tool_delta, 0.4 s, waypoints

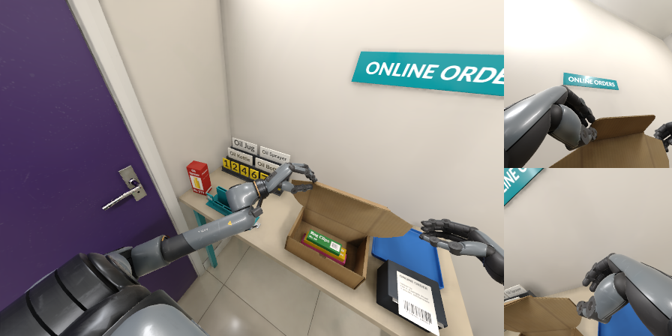R 481 417 259, -66 42 62, 69 -1 73, 28, tips 17 25 123, 26 70 124, 6 69 124, -15 70 121. L 177 346 383, 95 31 -1, -28 85 -44, 9, tips 17 -35 123, 25 -59 125, 6 -60 125, -14 -61 122. Base. Camera 612, 0 60 80, 100 0 0

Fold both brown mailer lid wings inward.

R500496502500500500501t500499500i500500501m500499500r500500500 L431499459475516449519t500510501i501490500m500491500r500491498
